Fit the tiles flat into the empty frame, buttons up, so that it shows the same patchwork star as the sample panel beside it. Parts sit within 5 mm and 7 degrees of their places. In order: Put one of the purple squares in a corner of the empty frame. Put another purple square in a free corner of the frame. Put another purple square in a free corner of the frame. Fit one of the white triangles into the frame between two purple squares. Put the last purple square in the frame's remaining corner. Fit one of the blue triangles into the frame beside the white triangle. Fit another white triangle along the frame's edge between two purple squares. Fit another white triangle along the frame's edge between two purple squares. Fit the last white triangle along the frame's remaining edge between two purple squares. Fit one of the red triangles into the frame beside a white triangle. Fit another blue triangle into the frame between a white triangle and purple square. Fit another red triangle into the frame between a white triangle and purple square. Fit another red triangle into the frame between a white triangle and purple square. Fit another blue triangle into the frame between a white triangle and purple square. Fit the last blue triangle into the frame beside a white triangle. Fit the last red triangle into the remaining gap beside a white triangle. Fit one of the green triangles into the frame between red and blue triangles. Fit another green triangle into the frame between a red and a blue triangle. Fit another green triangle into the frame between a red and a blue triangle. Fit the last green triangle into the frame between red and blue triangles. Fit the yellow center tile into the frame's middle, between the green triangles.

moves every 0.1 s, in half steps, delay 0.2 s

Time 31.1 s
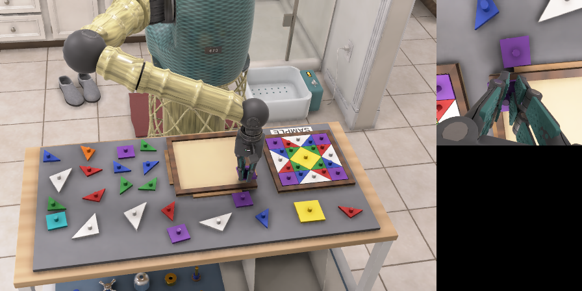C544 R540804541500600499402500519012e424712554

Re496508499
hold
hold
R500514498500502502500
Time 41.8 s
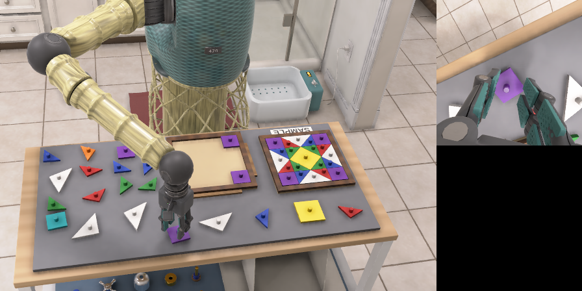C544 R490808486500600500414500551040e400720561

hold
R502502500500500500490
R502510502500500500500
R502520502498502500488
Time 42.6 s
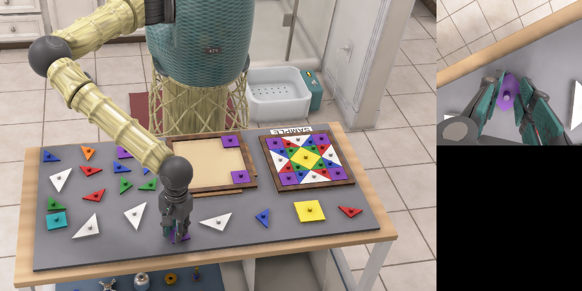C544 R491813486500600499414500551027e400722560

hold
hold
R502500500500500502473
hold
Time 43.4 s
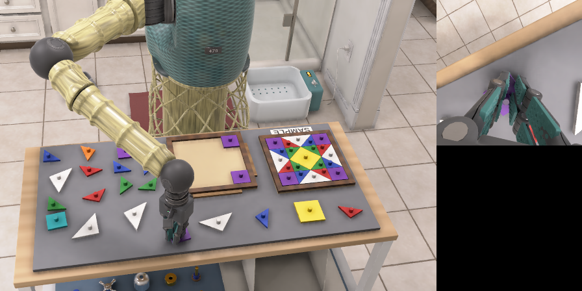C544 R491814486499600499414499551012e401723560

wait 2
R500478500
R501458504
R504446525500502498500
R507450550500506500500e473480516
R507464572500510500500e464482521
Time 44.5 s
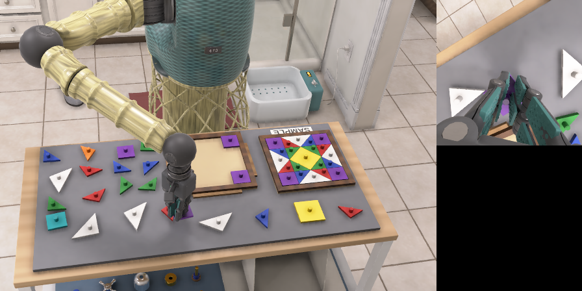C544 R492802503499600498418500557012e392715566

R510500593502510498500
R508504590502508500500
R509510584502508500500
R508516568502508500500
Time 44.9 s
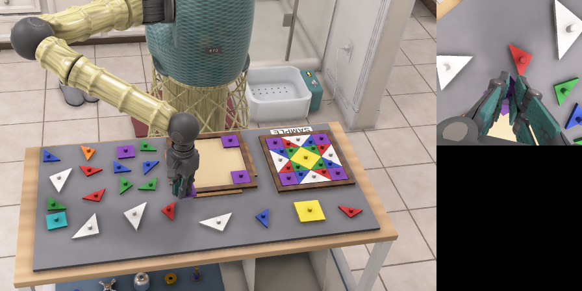C544 R494802523500600498422501562012e387712569

R505520549502508500500
R504514527e496512499
R502504510e496510499
hold
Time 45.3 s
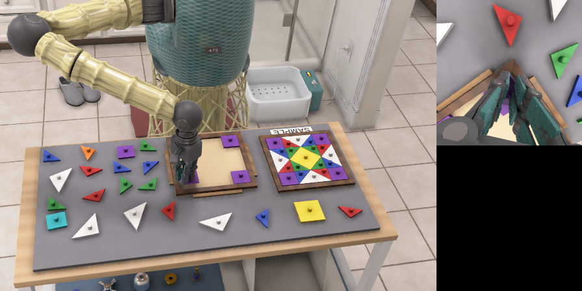C544 R495806536499600499425500566012e385713570

hold
R500514498
R499526496502500500500
R498530498
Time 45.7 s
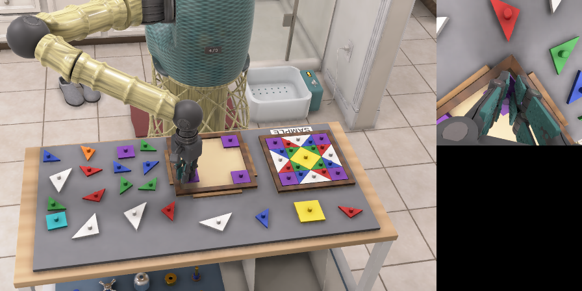C544 R495806536499600499425500566012e385714570

R500524500500500498500
R500514500
R498506498
hold
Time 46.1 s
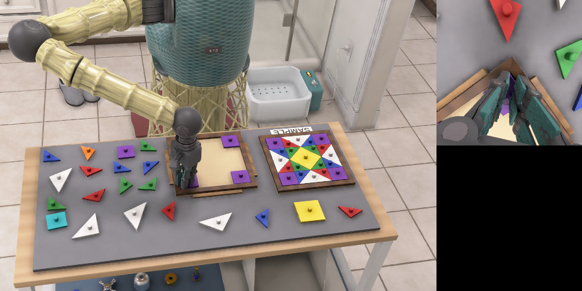C544 R495812536500600500425500567012e385716569

R500502498
hold
hold
R500500500500500500510
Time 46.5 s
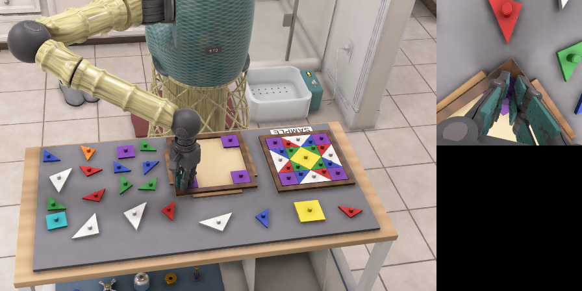C544 R495813535500600500425500566012e385716569

R500500500500500500507
hold
hold
R502496500
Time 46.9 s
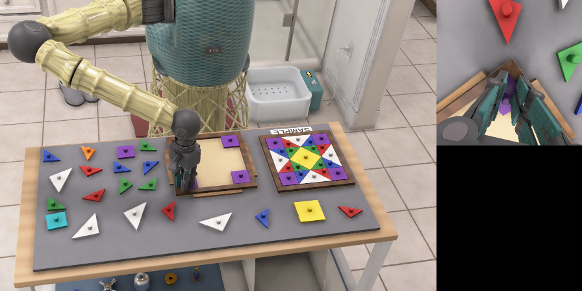C544 R495813535500600500425500566019e385716569

R502480500
R498462498
R482460487500506500500
R464470472500514502521
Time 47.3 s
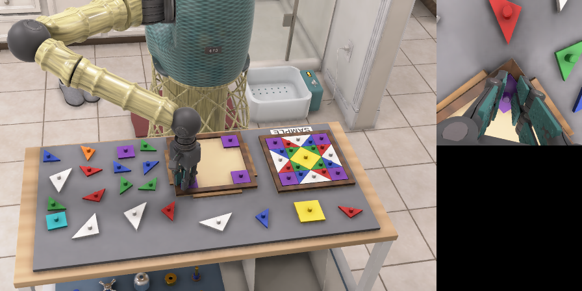C544 R495809535500600500425500566019e384715570

R444484455500516502500
R434492445500516500500
R428496442500516500500
R426500442500516500500e464516523
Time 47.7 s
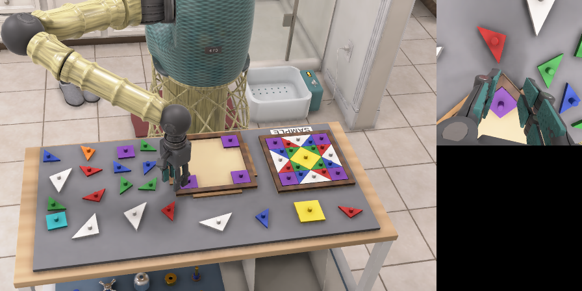C544 R484804526500600500433500574040e378714575

R428500440500516500500e466518521
R428502440500516502500
R430504443498514502500
R437508450498514502500
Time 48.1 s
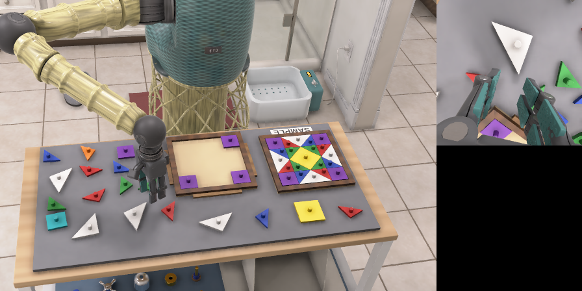C544 R468804513500600501442499582040e371717579

R448512460498514502500
R462516468500512500500
R480512483500508500500
hold
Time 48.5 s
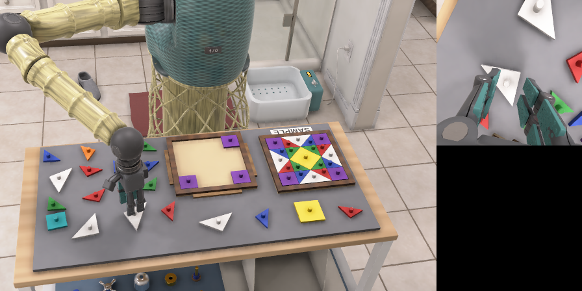C544 R456807504500600500451500587040e368719581

hold
hold
hold
hold
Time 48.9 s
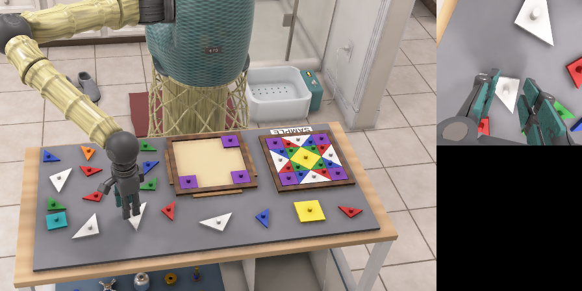C544 R456807503500600500452500588040e368719581

R502498500
R504498501
hold
hold
hold
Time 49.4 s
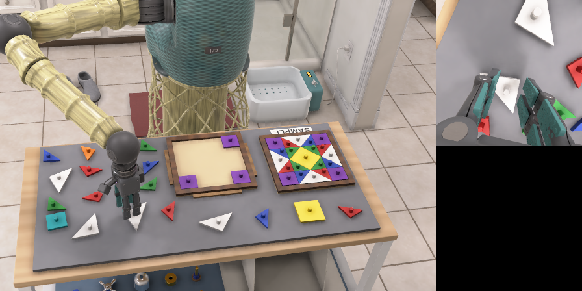C544 R456807503500600500452500588040e368719581

R500512500498500500490
R498524500498500500487
R498530500
R500526500
R502518500
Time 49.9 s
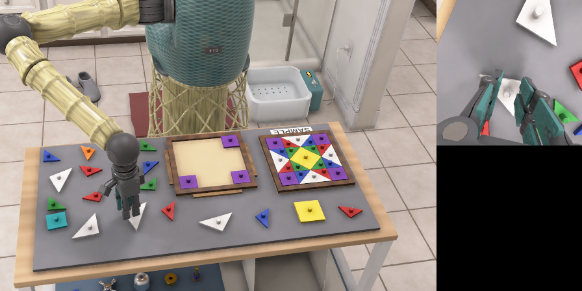C544 R456811503500600499452501588027e368720581

R502508500
hold
hold
R500500500500500502473
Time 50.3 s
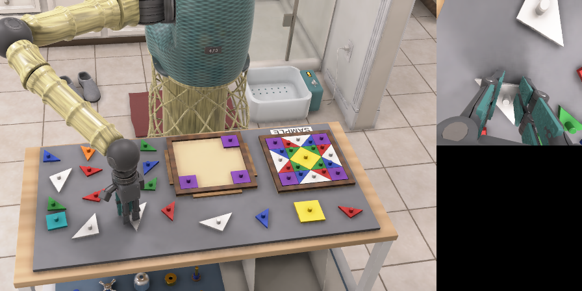C544 R456814503500600499452501588027e369721580

hold
R502500500500500500500
hold
hold
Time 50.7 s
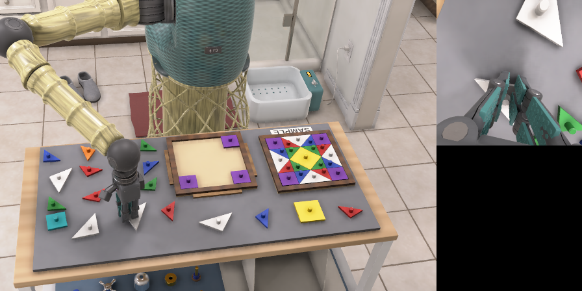C544 R456814503499600499452500588012e369721580

hold
R500478502
R503458505
R524446518500496500500
R549452538500492500500e509482497
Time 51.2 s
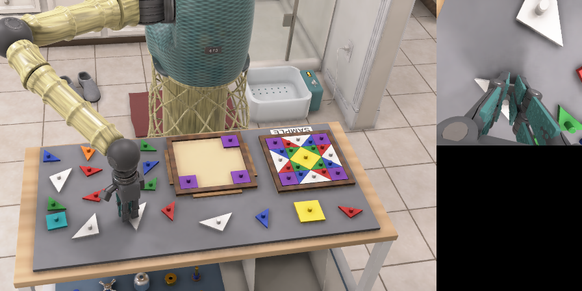C544 R455812503500600499452500588012e368720581

R573466554500490500500e516486490
R585480566502488500500
R588492570502488500500
R590498573502490500500
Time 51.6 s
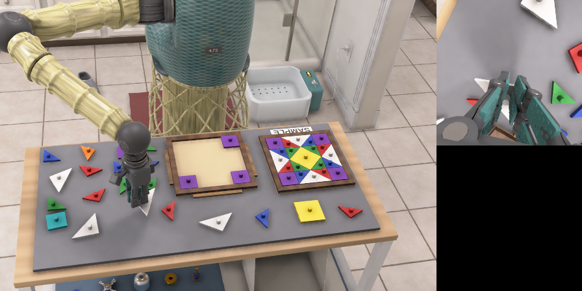C544 R467803512500600499447501585012e371716579

R590500573502490500500
R592500571500490498500
R590500571500490498500e551490469
R588498570502490500500e554492468
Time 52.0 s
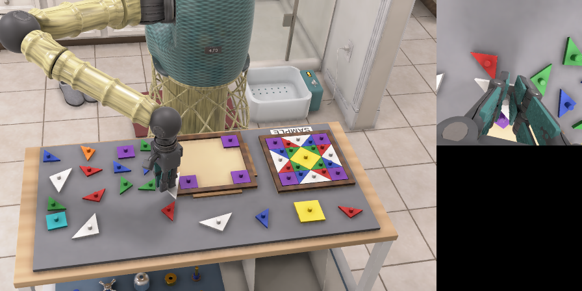C544 R486802527499600499440500580012e381712573

R590498571502488500500
R592500571500488498500
R590500571500490498500
R588500570500490498500
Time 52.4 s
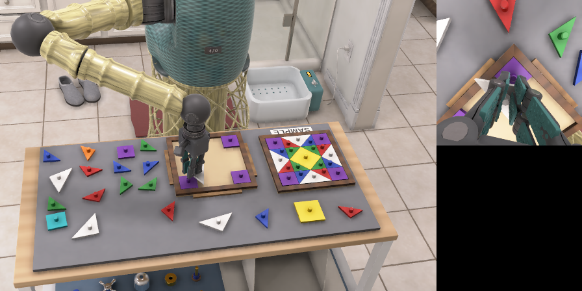C544 R505802542499600499434500575012e394709566

R585504568502490500500
R580510561502490500500e578502469
R567516551500490498500
R549518538500490498500
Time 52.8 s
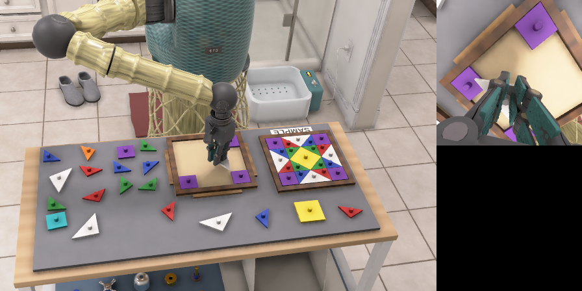C544 R524803557499600499428499570012e412707559

R525512520
hold
R500500500
hold
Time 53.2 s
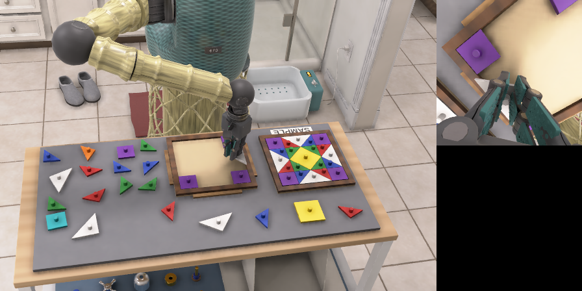C544 R533806564499600500425500566012e419708557

R500502500
R500512500
R498524500500498500500
R498528500
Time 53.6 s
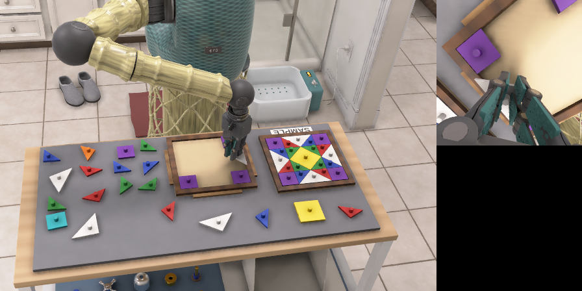C544 R533807564500600500425500566012e419708557

R500524500
R502514500
R504508501
hold
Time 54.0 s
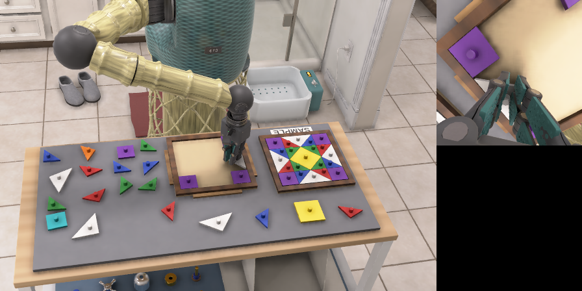C544 R532812564500600500424500565012e420711556

R502502502
hold
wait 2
R500502500500500500510
R500502500500500500507
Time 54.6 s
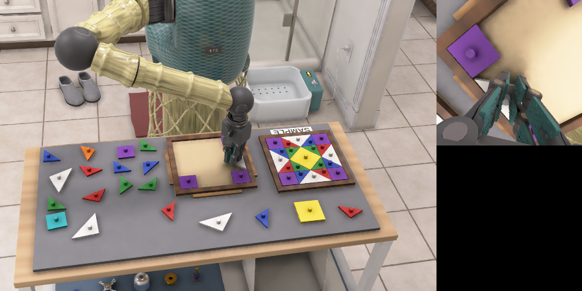C544 R533813564500600500424500565012e420711555

hold
hold
R500490500
R500470500
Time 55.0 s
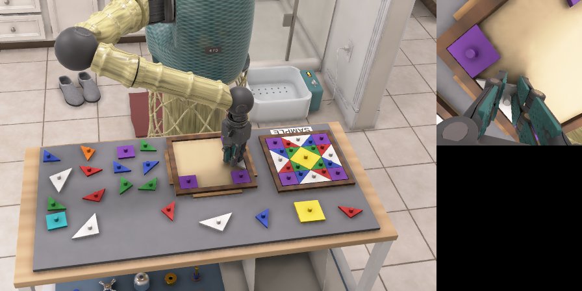C544 R533813564500600500424500565019e420711555

R486458502
R461464504
R433478504500498500521
R410488504e406504534
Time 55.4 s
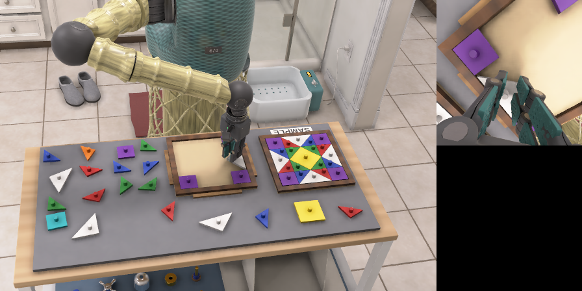C544 R529806564500600500424500565019e415707558

R398494505
R396498506
R396500506
R396500504
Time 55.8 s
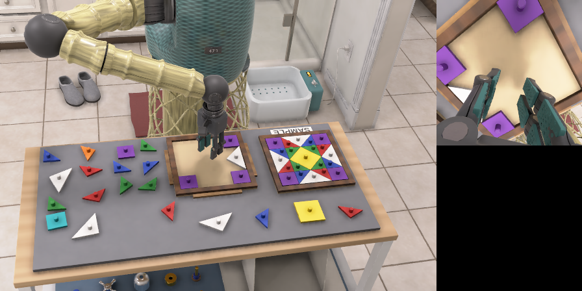C544 R508804565500600499424500564040e393708567

R396500504500498502500e393522564
R396500506
R394500506
R396500504
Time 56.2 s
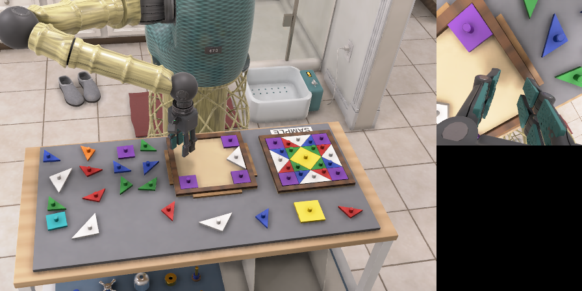C544 R485804566500600499423501564040e370712581

R396500504
R396500504500498500500
R398502505e418550599
R402506503e429552594
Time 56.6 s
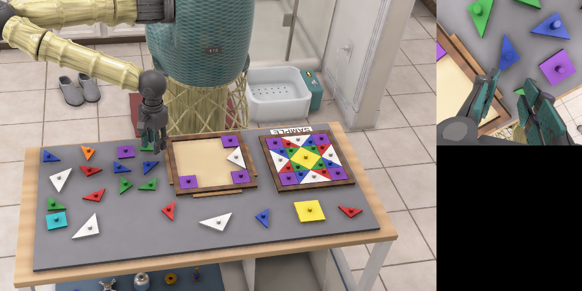C544 R463804567501600499423501563040e350719601

R415512503e447544581
R435516502e462536563
R457516502e480530537
R482508501502498502500
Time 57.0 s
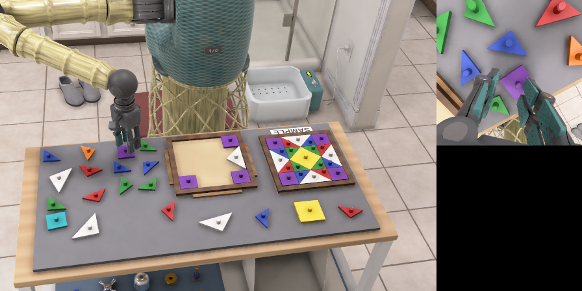C544 R444807567501600499422501563040e337729619

hold
R502500498500500502500
hold
hold
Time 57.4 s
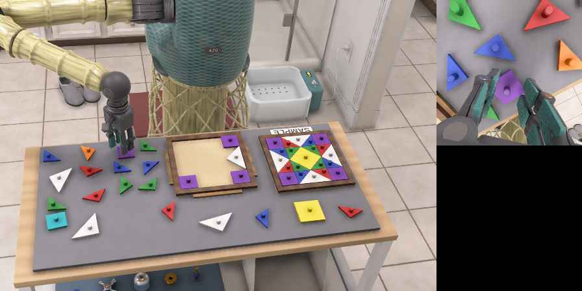C544 R442808568500600500422500563040e335731621

hold
R500510500500500502490
R498522500500500502487
R498528500
R500526500
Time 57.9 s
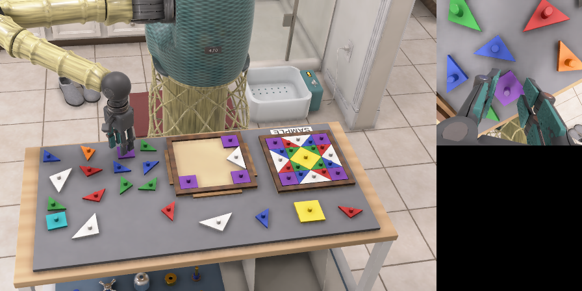C544 R442809567499600500422499563032e336731621

R502518500
R502510500
R500504500
hold
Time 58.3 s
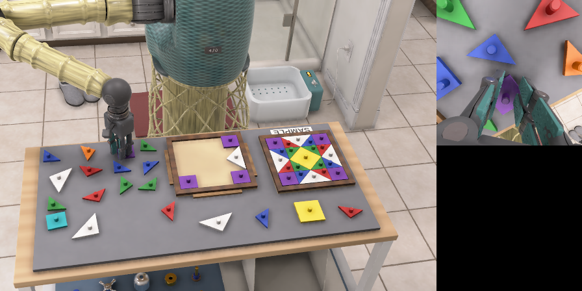C544 R442814567499600500422499563027e336732620

hold
R502500500500500500473
hold
hold
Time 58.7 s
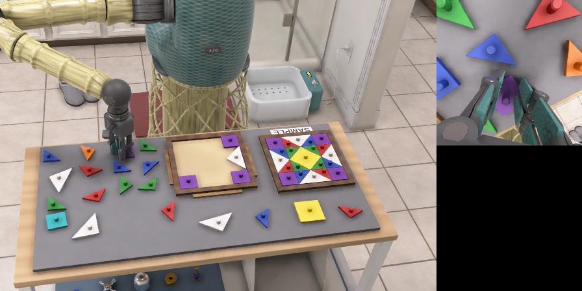C544 R441814567499600500422500563026e336732620

R500500502
hold
hold
hold
